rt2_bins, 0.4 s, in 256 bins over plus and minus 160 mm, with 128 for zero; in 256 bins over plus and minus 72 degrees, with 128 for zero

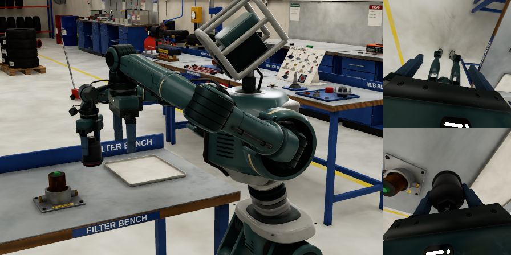R 374 -561 148, -1 -1 -100, -70 -71 1, 68. L 411 72 345, 0 0 -100, 0 -100 0, 110. Base. Camera 729 1310 701, -36 -90 -25, -93 37 -1

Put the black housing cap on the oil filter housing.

0 186 170 147 128 128 157 119 128 128 128 128 128 128 0 128 128 128
